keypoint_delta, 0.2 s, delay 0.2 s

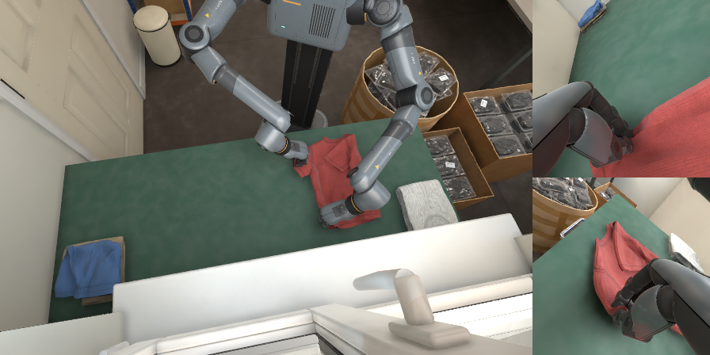R 117 921 454, -1 100 1, 100 1 8, 0, tips 16 44 120, 24 57 124, 6 56 123, -13 53 121. L 224 957 237, -1 100 0, 95 1 32, 0, tips 17 -35 123, 24 -49 124, 6 -46 123, -13 -47 121. Base. Camera 974, 1 93 38, 100 -1 0

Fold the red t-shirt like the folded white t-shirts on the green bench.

R519469501501499499501499500t505526486i498481492m500491496r500500500 L508487501485501495485498497t505463481i498523488m500508495r500499500
